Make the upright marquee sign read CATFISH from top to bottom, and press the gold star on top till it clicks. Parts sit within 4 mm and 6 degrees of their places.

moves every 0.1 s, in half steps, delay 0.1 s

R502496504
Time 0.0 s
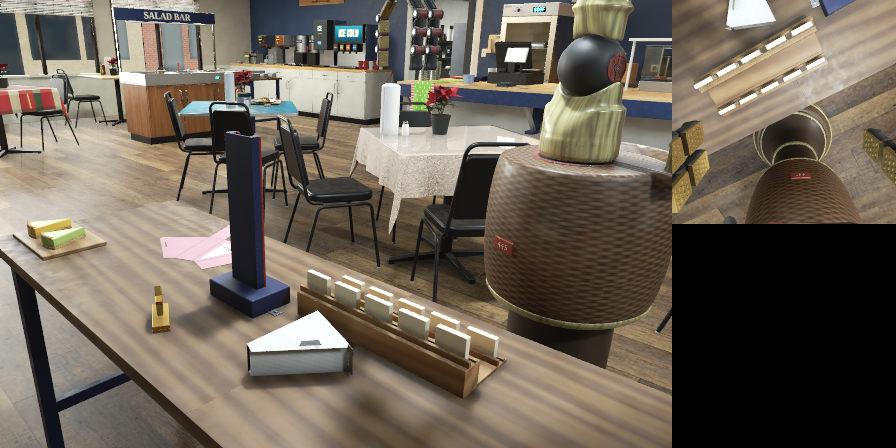C518 R530507479500600500465500594132e618398521

B501497500
R502498502 B505490500
R500498504 B511481500
B517471499
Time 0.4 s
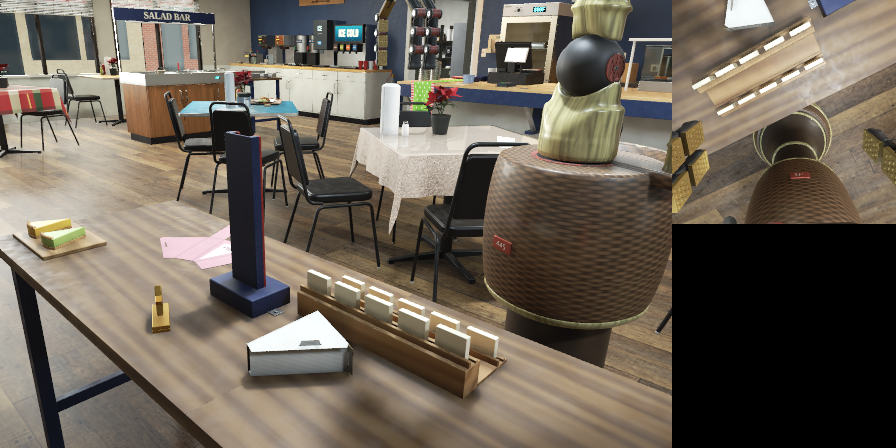C518 R529507480500600500465499594132e616398523

B521461499
B525453499
B529447499
B532443499
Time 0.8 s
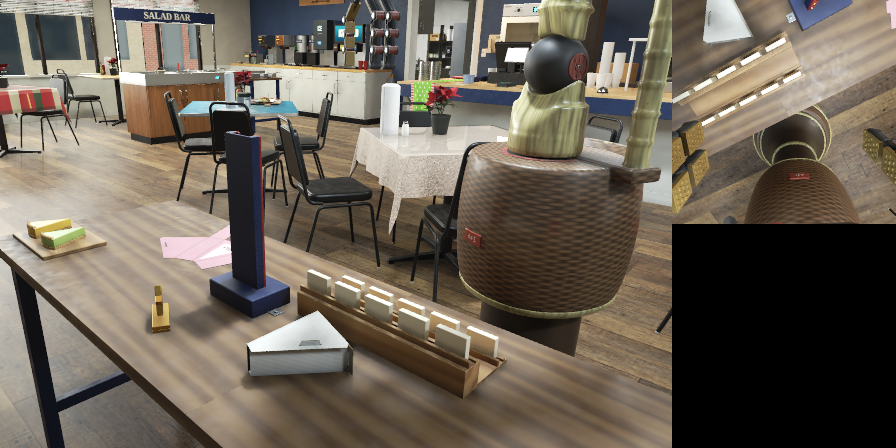C518 R512507494500600500465500594132e603398534

B533440499
B534439499
B534439499
B532441499
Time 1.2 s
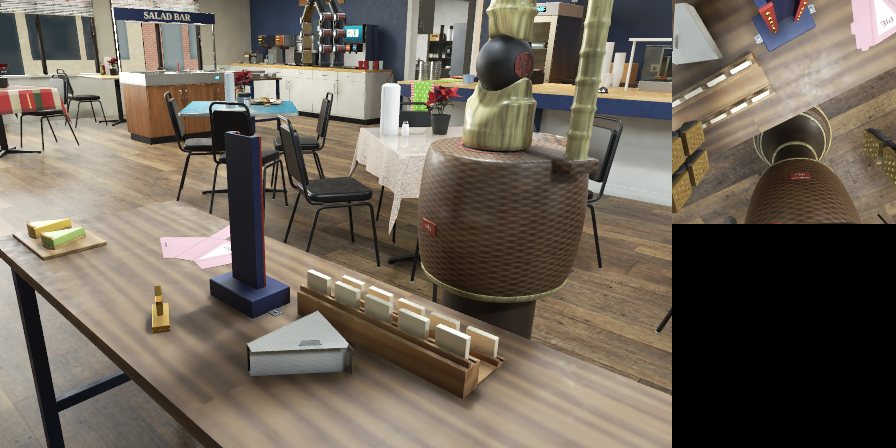C518 R491507512500600500466500594132e582398552

B530446499
B527452499
B523459499
B518467500
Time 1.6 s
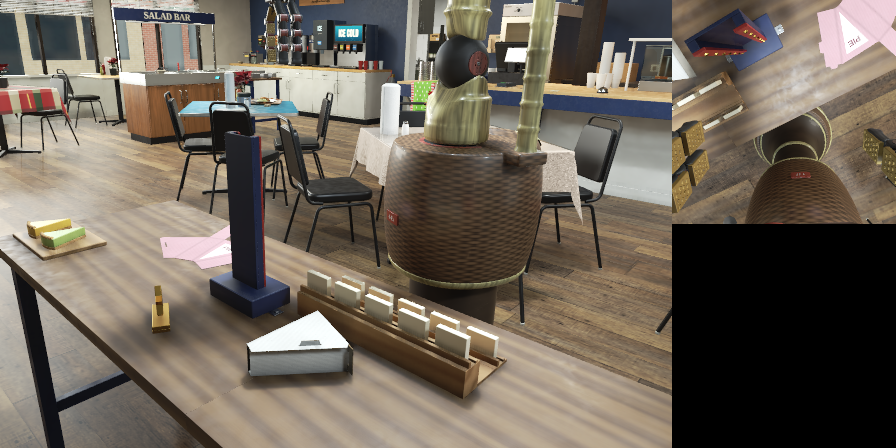C518 R474507528500600500466500594132e563398569

B513476500
B507487500
hold
hold
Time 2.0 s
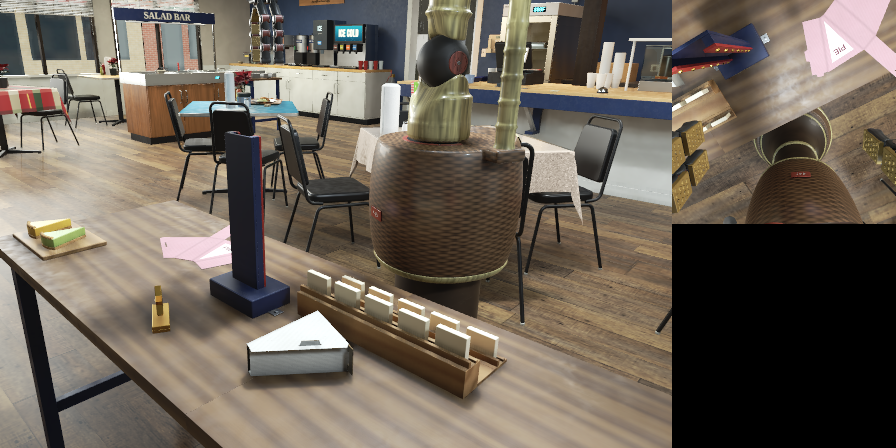C518 R464507536500600500466500594132e554398577

hold
hold
hold
hold
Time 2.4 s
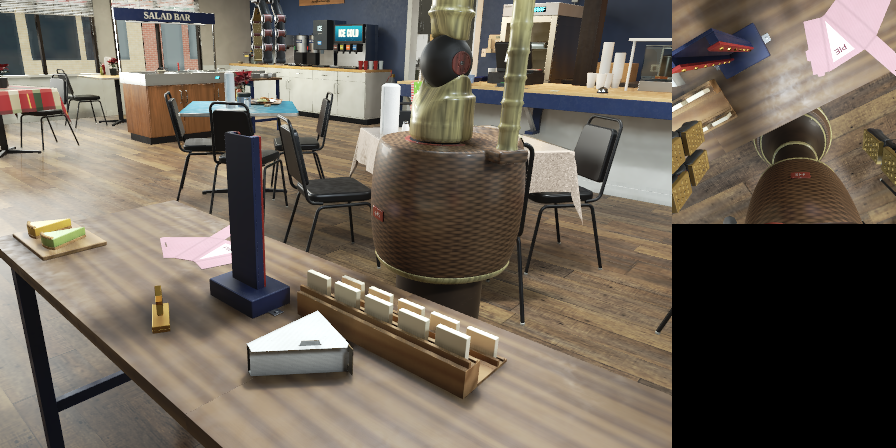C518 R465507535500600500466500594132e553398577

hold
hold
R519496489500504500460
R536498474500510500460
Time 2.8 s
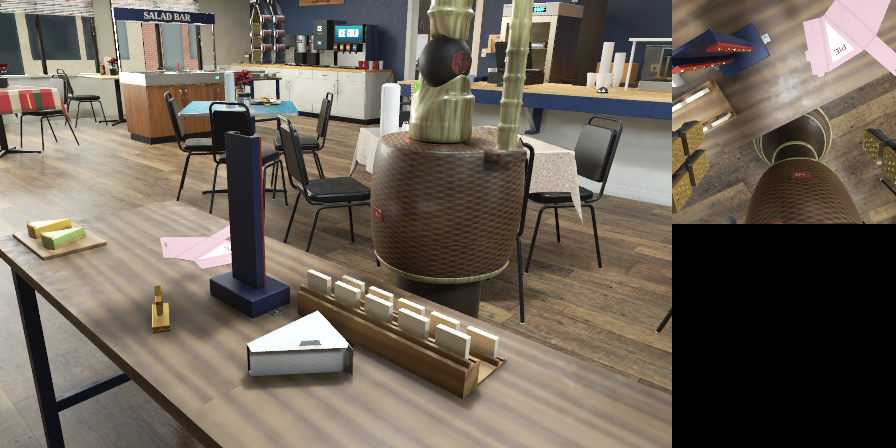C518 R465507535500600500466500594132e553398577

R557498456500518500460
R574498443500524500500
R584498433498528500500
R589504430498530500460
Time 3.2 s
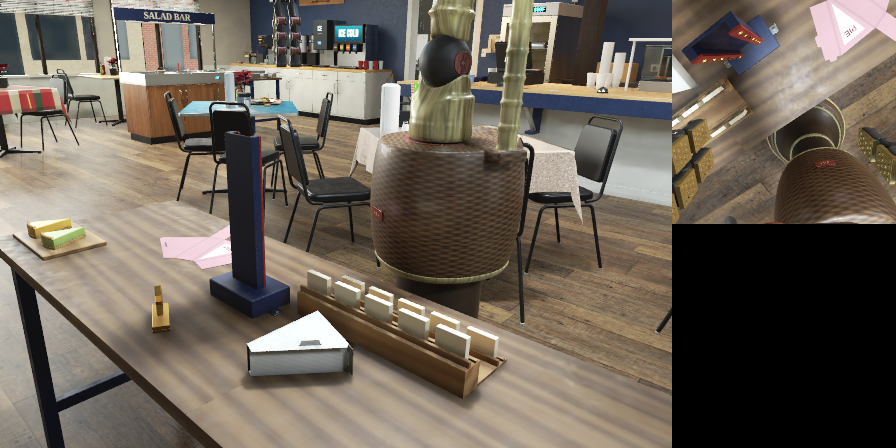C518 R478507524499600501480499598123e558398577

R587518431498532498460
R582534433498534498460
R574556441498534498460
R565574448498532498460
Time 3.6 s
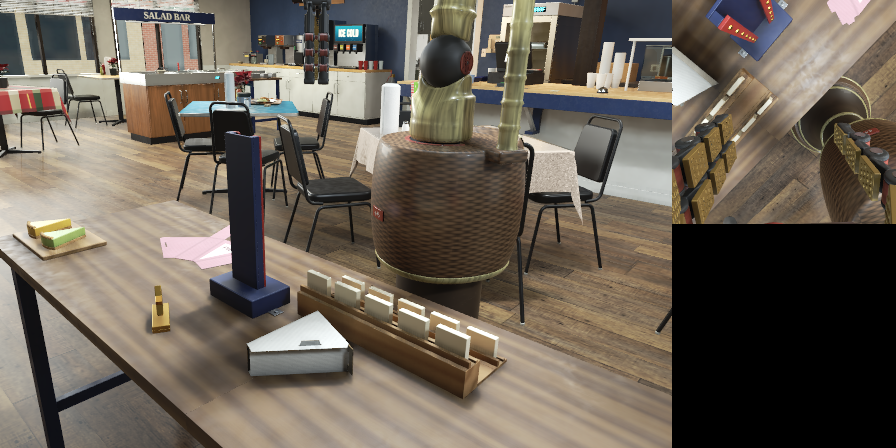C518 R495513510499600501504499600087e562398577

R555592459498532498460
R546598467496534500460
R542602471496534500463
R540602472498532500500
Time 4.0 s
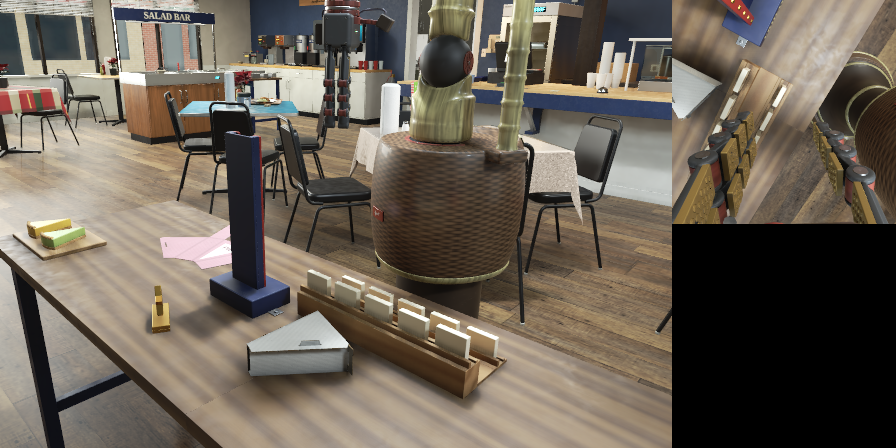C518 R506532501500600501527499596050e558400569

R540604472498532500500
R538606470498534500500
R538604470498534500500
R538604470498534500500
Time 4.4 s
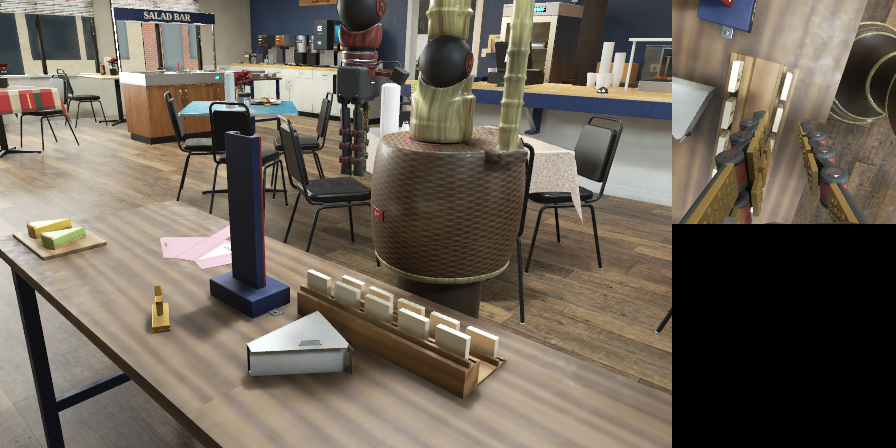C518 R514554494500600501549499587027e552406555

R540604472496532500500
R538606474496530500500
R534606476498522500500
R527606480498516502500
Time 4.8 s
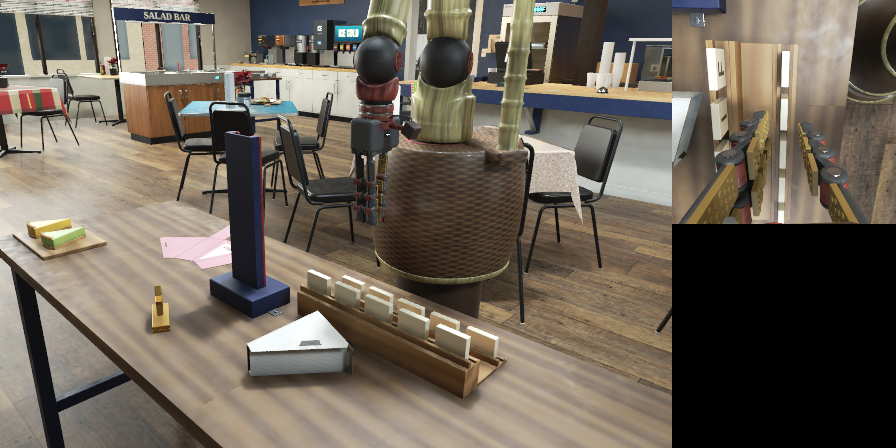C518 R522576488500600501567499574027e547416539

R521598487
R512584495
R506560498
R502540500
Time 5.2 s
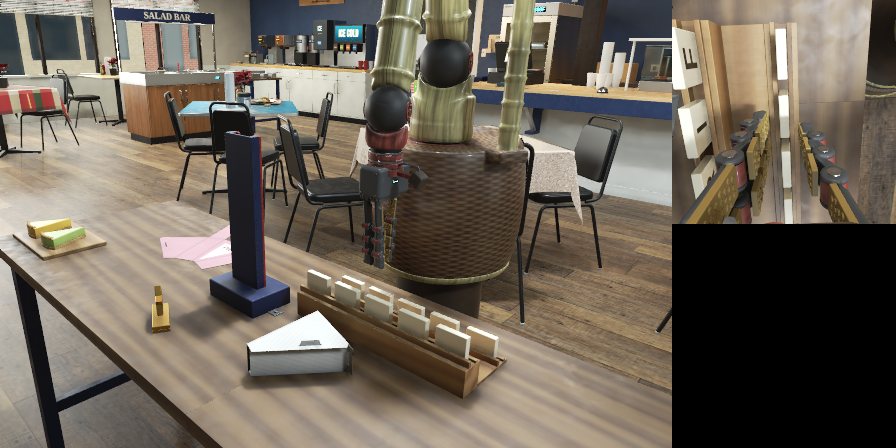C518 R525596485500600501570500571027e543429524

R500518502498500500500
hold
hold
R502498502
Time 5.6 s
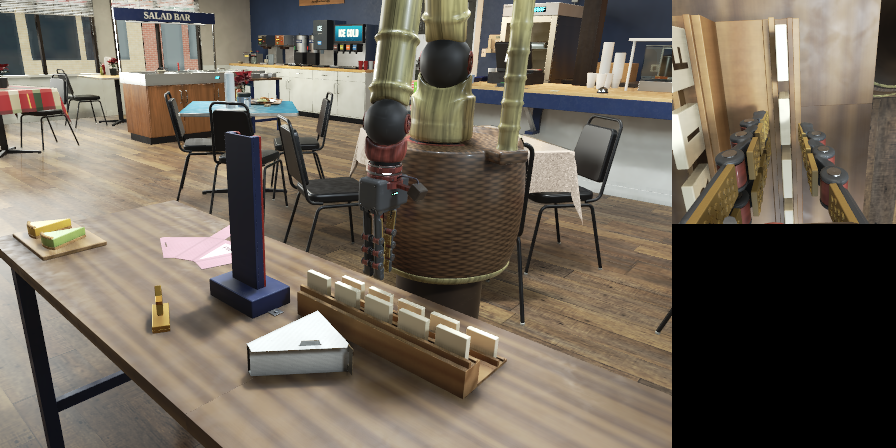C518 R525600485500600500570500571027e542433520

hold
hold
R502494502
hold
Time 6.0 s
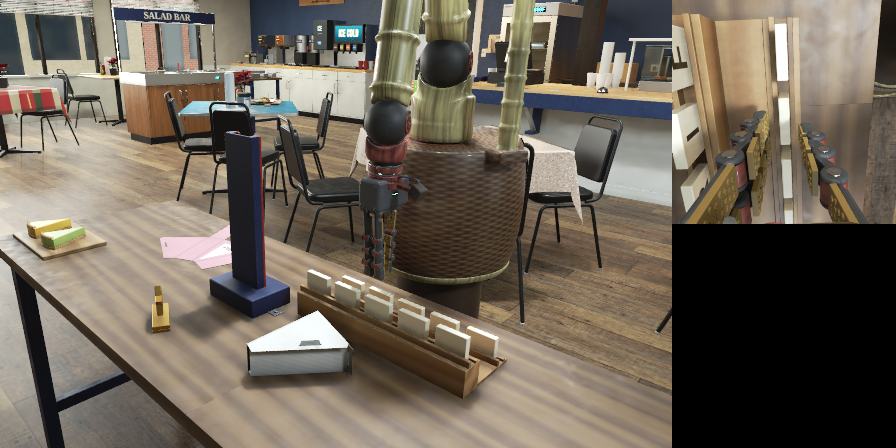C518 R525600484500600500570500571027e542433520

hold
hold
hold
R502514500
R504532500
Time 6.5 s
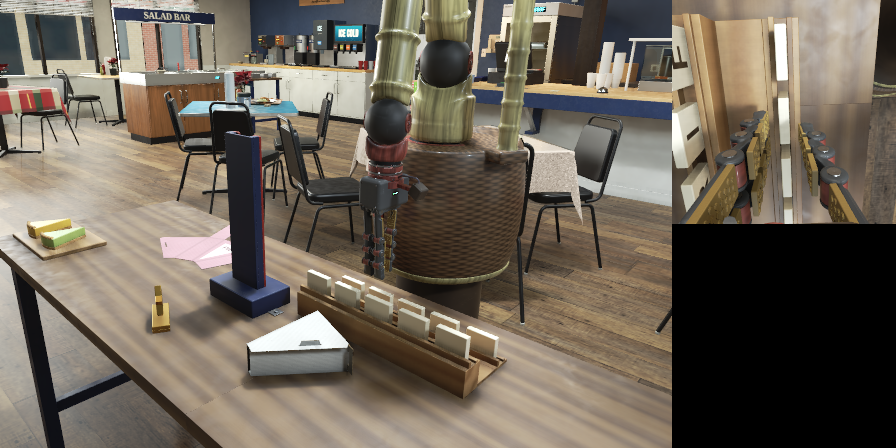C518 R526600485500600500570500571027e542433520

R506546500
R504546498500500500488
R502542502
R500530502
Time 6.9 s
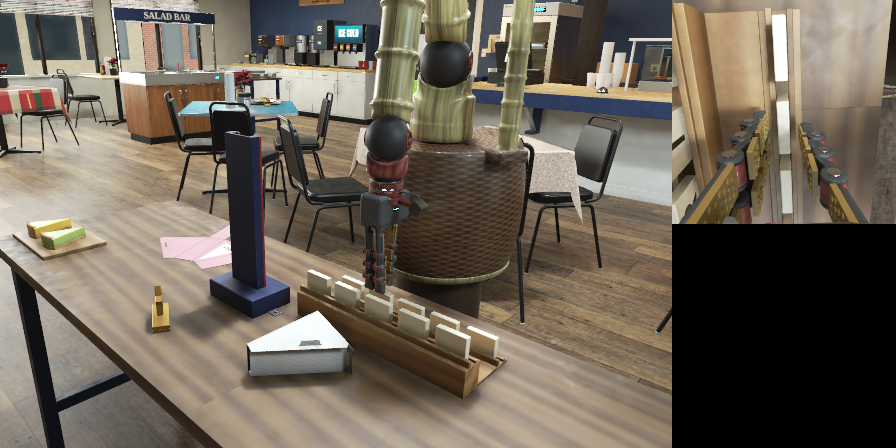C518 R526608484500600501570500571027e540440515

R500514504
hold
R502496502
R502496502498500500480
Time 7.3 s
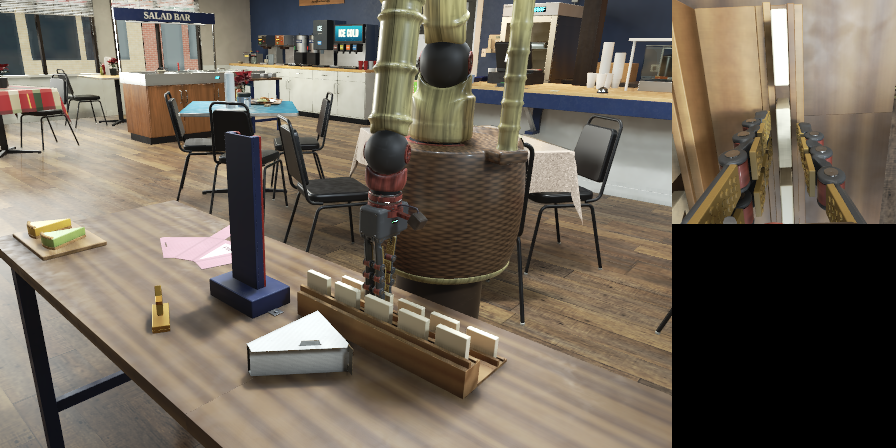C518 R526613484500600500570500571020e539444513

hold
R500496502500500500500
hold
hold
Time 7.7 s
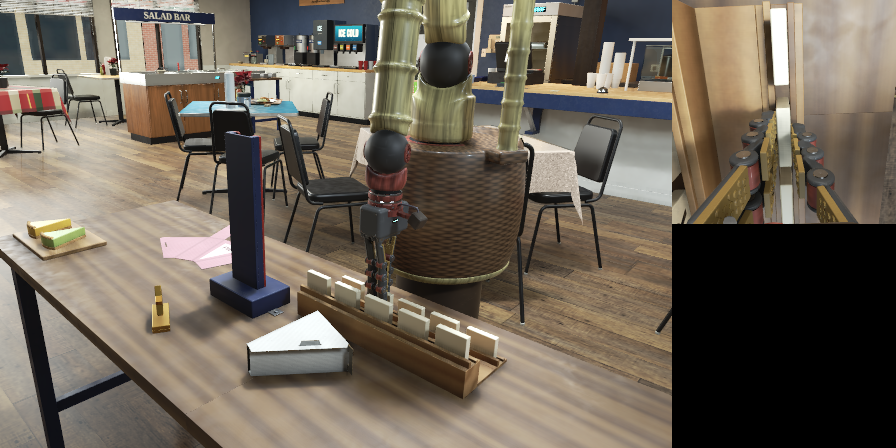C518 R526613484500600500570500571012e539444513

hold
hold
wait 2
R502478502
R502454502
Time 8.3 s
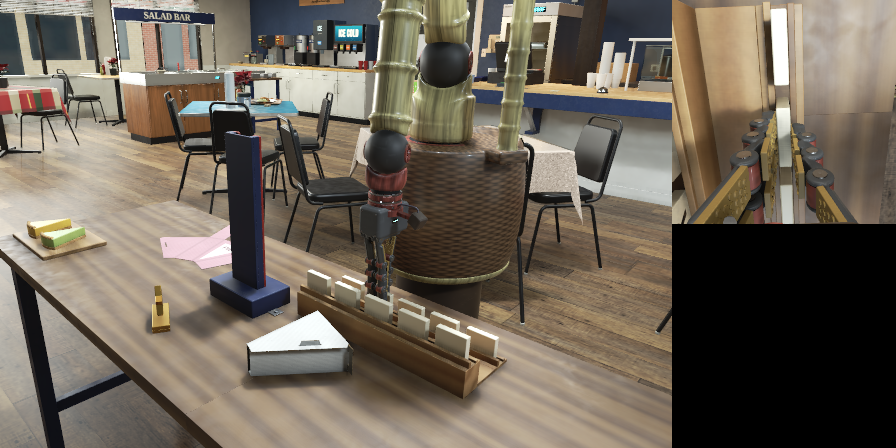C518 R526613484500600500570500571011e539444513

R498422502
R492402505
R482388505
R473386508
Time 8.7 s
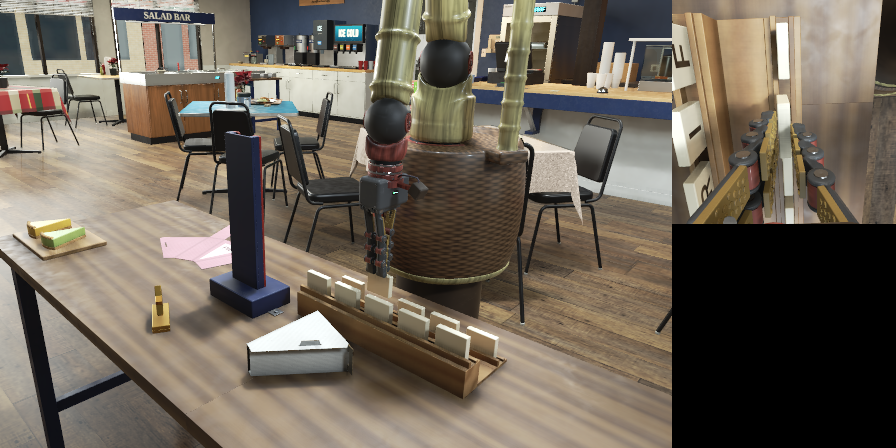C518 R525597484500600499570501571012e542433521

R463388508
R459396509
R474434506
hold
